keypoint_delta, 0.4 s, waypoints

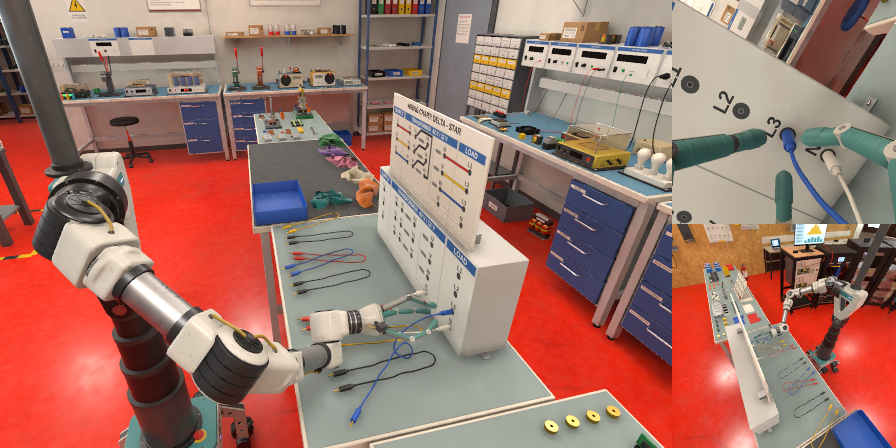R 249 702 786, 97 7 22, -7 100 -1, 35, tips 0 -24 200, 21 12 199, -21 12 199. Base. Camera 1619, -1 48 88, 100 1 0

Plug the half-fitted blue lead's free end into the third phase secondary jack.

R436416454498596488460576499t500500500i500500500m500500500 B500500500
